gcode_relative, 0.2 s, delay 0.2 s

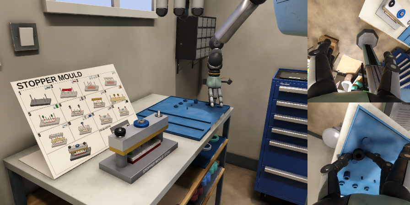R 227 -601 27, -1 4 -100, -15 99 4, 35, tips 0 -27 144, 23 102 129, 0 25 146, -23 103 129. L 373 239 446, 0 0 -100, 0 -100 0, 126, tips 0 76 145, 23 -74 147, 0 -74 147, -23 -74 147. Base. Camera 355 640 418, 15 -94 -31, -99 -15 1

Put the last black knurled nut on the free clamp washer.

T1 G91 G1 X0.0 Y0.0 Z0.0 A0.0 B0.0 C0.0 S13.5
T1 M100 (thumb) 0.0 0.8 -1.3
T1 M100 (middle) 0.0 -2.2 -0.7
